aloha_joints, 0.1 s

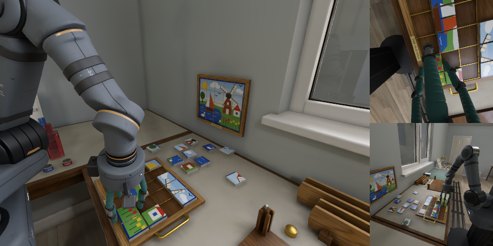R joints -46 98 20 131 -150 -49 12, 346 -19 35, 3 28 -96, 91 39 15, 70. Torso joints 630. Base. Camera 218 -410 431, 63 68 -37, 73 -68 -1
[-0.802, 1.711, 0.345, 2.295, -2.617, -0.854, 0.211, 0.55, 0.630, 0.000, 0.000, 0.000]

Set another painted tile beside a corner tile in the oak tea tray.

[-0.793, 1.700, 0.317, 2.291, -2.616, -0.888, 0.235, 0.55, 0.630, 0.000, 0.000, 0.000]
